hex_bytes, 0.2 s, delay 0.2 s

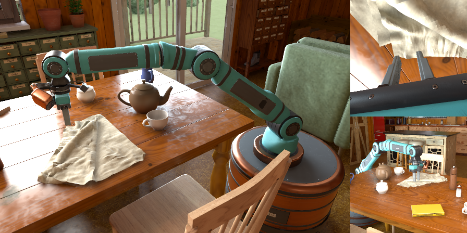R -421 515 879, -3 100 -1, 38 0 -92, 32. Camera 1331, 0 49 87, 100 0 0

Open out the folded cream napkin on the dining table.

8107D38A77F881A8E4B60
